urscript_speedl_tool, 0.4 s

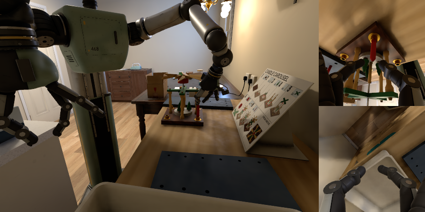R -222 130 269, 1 100 1, 74 -2 67, 23, tips 0 -21 145, 23 102 129, 0 19 147, -23 102 129. L 197 239 763, -24 89 39, -83 3 -56, 26, tips 0 22 145, 23 -95 136, 0 -21 147, -23 -98 133. Base. Camera 371, -2 32 95, 100 5 0

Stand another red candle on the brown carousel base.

speedl(in_tool([0.000, 0.001, 0.000, 0.00, 0.00, 0.00]), a=5) # right
rq_move(209) # right
set_thumb([0.000, 0.000, 0.000]) # right
set_index([0.000, 0.000, 0.000]) # right
set_middle([0.000, 0.000, 0.000]) # right
set_ring([0.000, 0.000, 0.000]) # right
speedl(in_tool([-0.022, -0.112, -0.051, -0.30, 0.30, -0.67]), a=5) # left
rq_move(201) # left
set_thumb([0.000, 0.000, 0.000]) # left
set_index([0.000, -0.010, -0.012]) # left
set_middle([0.000, 0.000, 0.000]) # left
set_ring([0.000, -0.004, -0.004]) # left
set_base([0.000, 0.000, 0.000])
